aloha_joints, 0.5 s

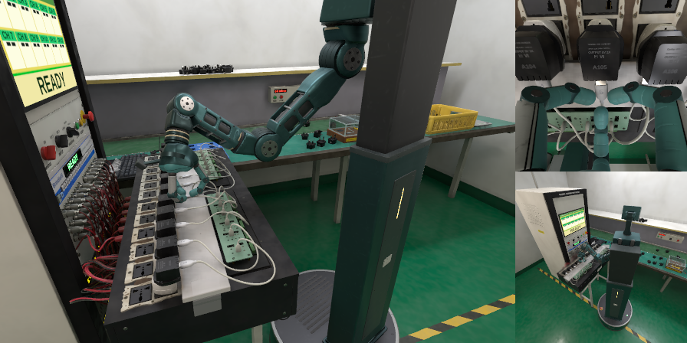R joints -73 41 87 34 -104 140, 167 498 167, -3 -6 -100, 64 -77 3, 17, tips 0 -17 137, 16 9 137, -14 8 136. Torso joints 630. Base. Camera -482 729 540, 74 -54 -41, -60 -80 -2
[-1.275, 0.711, 1.511, 0.597, -1.807, 2.445, 0.12, 0.000, -0.017, 0.137, 0.016, 0.009, 0.137, -0.014, 0.008, 0.136, 0.630, 0.000, 0.000, 0.000]

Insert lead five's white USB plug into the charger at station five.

[-1.276, 0.732, 1.474, 0.595, -1.794, 2.437, 0.00, 0.000, -0.008, 0.131, 0.004, 0.002, 0.128, -0.005, 0.003, 0.130, 0.630, 0.000, 0.000, 0.000]
